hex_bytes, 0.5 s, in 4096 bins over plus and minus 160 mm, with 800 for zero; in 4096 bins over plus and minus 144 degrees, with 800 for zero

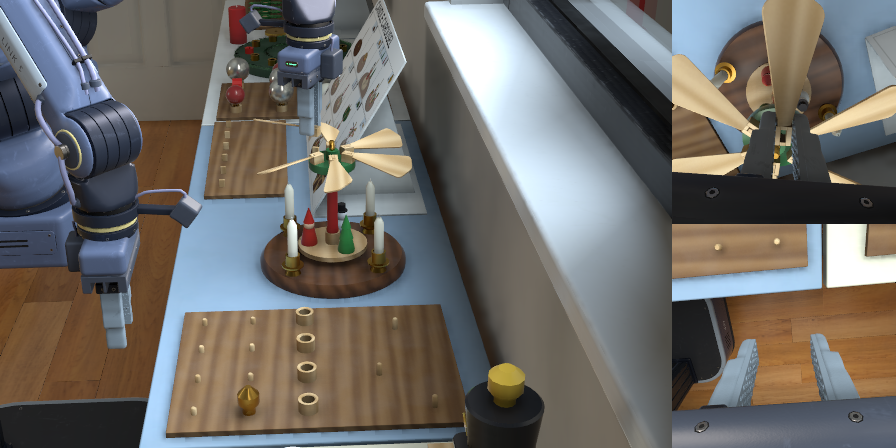R -247 608 977, 0 100 0, 5 0 -100, 40. L -42 525 1386, -1 100 1, 40 0 92, 12. Base. Camera 743, 0 44 90, 100 1 0

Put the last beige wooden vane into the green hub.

800800800800800800A217D67D486C800800817EB0800800800
